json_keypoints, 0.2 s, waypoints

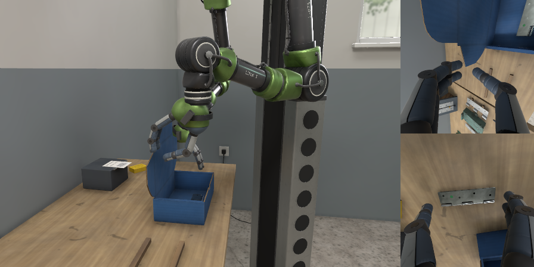R 234 -150 43, 1 4 -100, -80 59 1, 126, tips 0 -75 145, 12 74 146, -12 74 147. L 391 208 208, 51 -39 -77, -65 42 -64, 18, tips 0 18 146, 12 -17 147, -12 -17 147. Base. Camera 537 850 396, -34 -91 -22, -94 35 0
{"right": {"points": [232.6, -153.9, 162.5, 292.6, -193.0, 41.7, 175.1, -106.2, 43.5], "thumb": [0.0, -75.3, 145.5], "index": [11.5, 73.6, 146.4], "middle": [-11.5, 74.1, 146.8]}, "left": {"points": [330.2, 254.1, 300.3, 379.0, 215.5, 195.8, 403.8, 199.5, 220.4], "thumb": [0.0, 18.3, 145.6], "index": [11.5, -17.4, 147.0], "middle": [-11.5, -17.1, 146.9]}, "base": [0.0, 0.0, 0.000]}

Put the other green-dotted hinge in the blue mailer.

{"right": {"points": [231.1, -153.6, 138.2, 291.4, -193.6, 17.8, 174.5, -106.0, 18.8], "thumb": [0.0, -75.2, 144.9], "index": [11.5, 74.0, 146.3], "middle": [-11.5, 74.0, 146.9]}, "left": {"points": [330.6, 254.2, 300.2, 379.3, 215.5, 195.8, 404.0, 199.6, 220.2], "index": [11.5, -16.8, 147.2], "middle": [-11.5, -17.0, 146.9]}, "base": [-0.1, -0.1, 0.000]}
